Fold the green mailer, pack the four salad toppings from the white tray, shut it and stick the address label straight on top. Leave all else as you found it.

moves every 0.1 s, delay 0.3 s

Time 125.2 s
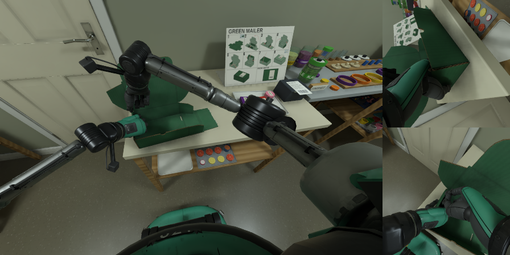C553 R452589331489591460464533587000t532578595i528606624m505540564r490538559l478537555e544562304 L444613335465571561409489460004t512461623i520443623m504442624r488443621l473443609e385574233 E489545

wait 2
R500501502 L500508500499500500500
R500502502 L500507500498501499500
R500504503 L499506501497501498500
R500505503 L499504502496502497500
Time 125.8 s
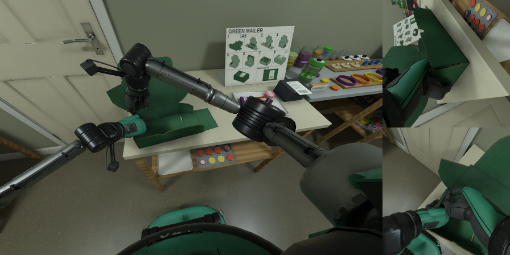C553 R451590331488591461464533587000t532578595i528606624m505540564r490538559l478537555e544562304 L444613335465571561409489460004t512461623i520443623m504442624r488443621l473443609e385573233 E489545

R500506502 L499502502496503496500
R500507501 L498501502497502496500
R500508501 L499502501498501498500
R500508501 L499502500
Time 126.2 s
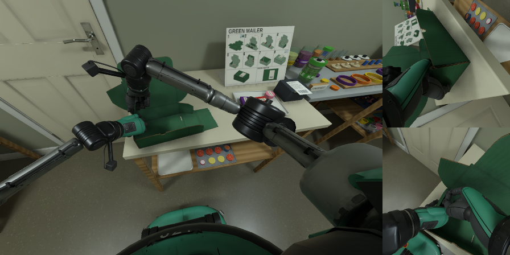C553 R452591332488591461464533587000t532578595i528606624m505540564r490538559l478537555e544563304 L444613335469573560408491462004t513461623i520443623m504442624r488443621l473443609e384572233 E489545

R501508500 Lm500507497
R501508500i500503498
R501508499i500503498
R500508499t500499501i500504497 L499502500499500499500
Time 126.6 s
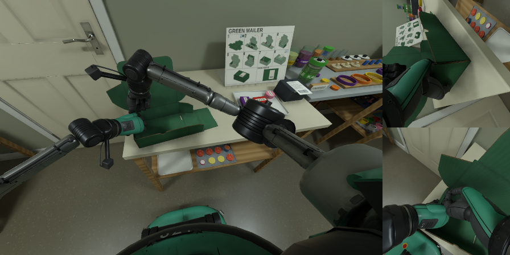C553 R451594332488591461464533587000t533579594i528606624m505540564r490538559l478537555e544564303 L444613335472576559407493465004t513461623i520442623m504442624r488442621l473443609e384571233 E489545

R500508499i500505497
Ri500505496
hold
Rt499498501i499506495
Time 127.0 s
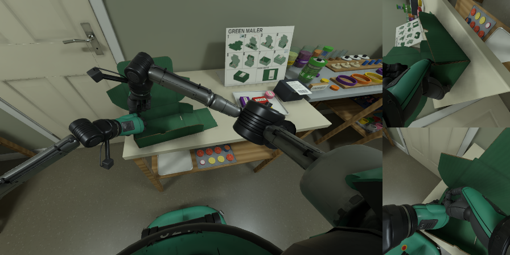C553 R451595332487592462464532588000t533579594i529606624m505540564r490538559l478537555e544565303 L444613336472576559407493465004t512461622i520442623m504442624r488442621l473443609e383571233 E489545

Ri499506495
Rt499498502
Ri500509496 Lt504476489l500499500
R501507499t499498503i500505498 Lt503479491i500510496m501506497
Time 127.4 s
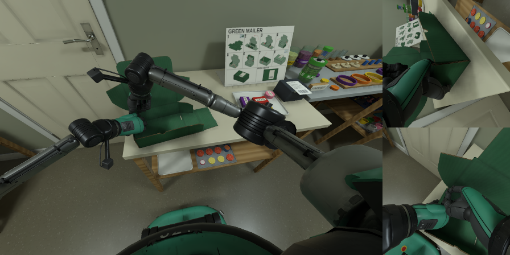C553 R451595332487592462464531588000t533579593i529608621m505540564r490538559l478537555e545565303 L444613336472576559407493465004t512461622i520442623m504442624r488442621l473442609e383571233 E489545

R501508499i500503499 Lt503482492i500509497m501505498r500503499
R501510498t499497504i500502500 L499502500t503483493i500508497
R501512498i500502501 Lt503484494m500504498
R501513497i500501501 L499503500t502485494i500507497
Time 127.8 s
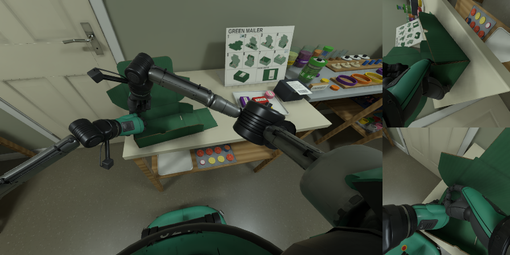C553 R451595332487591462464532588000t533579593i529612618m505540564r490538559l478537555e545565303 L444613335472575560407493465004t512461623i520442623m504442624r488442621l473442609e383571233 E489545

R501514497 Lt503486495i500507498
Rt499497504i499501501 L499502501
Ri498500501 Lm501504499
Lt504486495r500502499
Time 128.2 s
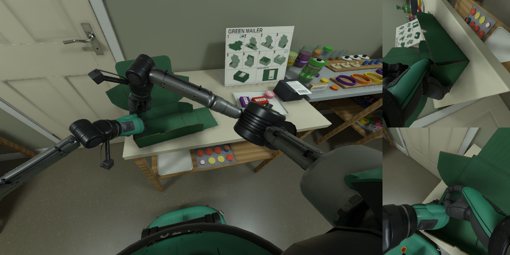C553 R451595332486592463464530588000t533579594i530612619m505540564r490538559l478537555e545565303 L444613336472575560407493465004t511461623i520442623m504442624r488443621l474441609e383571233 E489545

hold
Rt498496504
Ri498500501
hold
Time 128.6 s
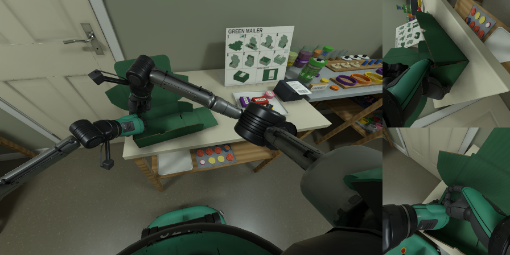C553 R451596332486592463464529588000t533579594i530612620m505540564r490538559l478537555e545566303 L444613336472575560407493465005t511462623i520442624m505442624r487443621l474441609e383571233 E489545

R501514498i497499501
R502515498
R503516497t499496504i497499501
R503518496i497498501
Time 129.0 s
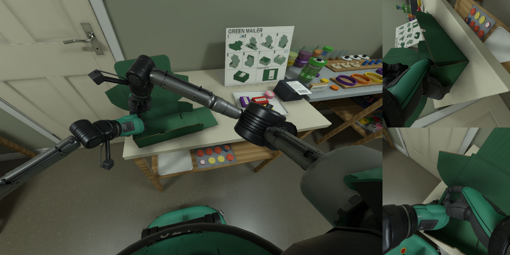C553 R451595332486592464464529588000t532578594i530611621m505540564r490538559l478537555e545566303 L444613336472575560407493465005t511462623i520442624m505442624r487443621l474441609e383571233 E489545

R503518496 Lt505487495m500503498
R503518496t499496505i498498501
hold
Ri497497501 Lt506486495i500508497m500505498
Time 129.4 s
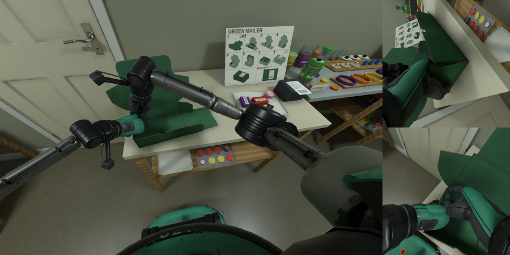C553 R451596332485592464464528589000t533579594i529612621m505540564r490538559l478537555e546566303 L444613336471575560407492465005t511462623i520442624m505442624r487442621l474441609e383571233 E489545

Rt498495506 Lr501502500
Ri497497501 Lt506486496
Ri497496502
Lr500503499
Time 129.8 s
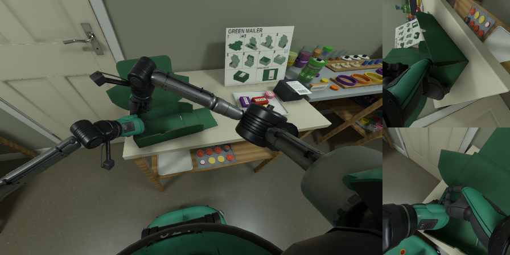C553 R451596332485592465464528589000t533579594i529612621m505540564r490538559l478537555e546566302 L444613336471575560407492465005t511462622i520442624m504442624r487442621l474441609e383571233 E489545

Rt498494505i497495502
R502515496
R502511496 Lt507485495
R502504496
R502497496t498494506i497494502
